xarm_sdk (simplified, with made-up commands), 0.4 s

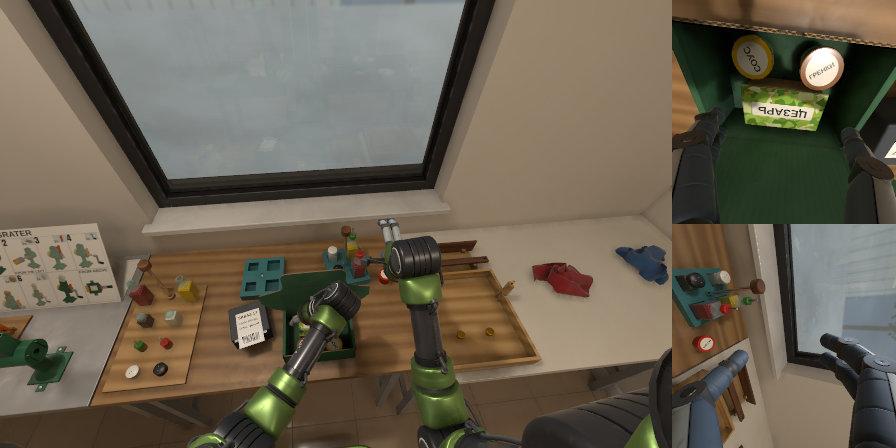R 587 -189 373, 91 0 -42, 42 0 91, 79, tips 0 -49 146, 12 47 147, -12 47 147. L 498 13 118, 26 -1 -97, -1 100 -2, 126, tips 0 74 146, 12 -71 148, -12 -72 148. Base. Camera 113 -10 971, 67 -7 -74, -10 -99 0
right.set_servo_cartesian([586.6, -189.1, 373.3, 115.0, -0.2, 89.8])
right.set_gripper_position(533)
right.move_thumb(0.0, -48.8, 145.9)
right.move_index(11.5, 47.3, 146.9)
right.move_middle(-11.5, 47.3, 146.9)
left.set_servo_cartesian([497.7, 13.0, 117.5, -178.9, 14.8, -178.9])
left.set_gripper_position(850)
left.move_thumb(0.0, 73.8, 146.2)
left.move_index(11.5, -71.4, 147.9)
left.move_middle(-11.5, -71.6, 147.8)
base.move(0.0, 0.0, 0.0)

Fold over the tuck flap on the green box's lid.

right.set_servo_cartesian([595.3, -78.6, 365.5, 115.1, -0.2, 90.2])
right.set_gripper_position(535)
right.move_thumb(0.0, -49.1, 145.9)
right.move_index(11.5, 47.7, 146.9)
right.move_middle(-11.5, 47.7, 146.9)
left.set_servo_cartesian([454.4, 62.8, 163.7, -163.6, 28.4, -162.3])
left.move_thumb(0.0, 74.4, 145.2)
left.move_index(11.5, -73.6, 147.0)
left.move_middle(-11.5, -73.7, 146.9)
base.move(-0.1, -0.1, 0.0)
